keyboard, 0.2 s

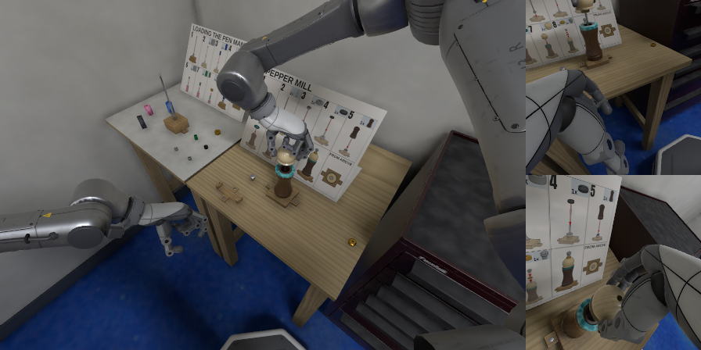R 65 433 446, 0 100 0, 99 0 -12, 47, tips 13 19 134, 26 82 135, 7 82 135, -11 47 60. L -179 562 250, 32 88 -36, -74 0 -67, 27, tips 15 -21 122, 17 -81 123, 7 -47 80, -11 -43 71. Base. Camera 625, 0 76 65, 100 0 0

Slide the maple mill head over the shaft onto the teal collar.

R> f1 e14 x15
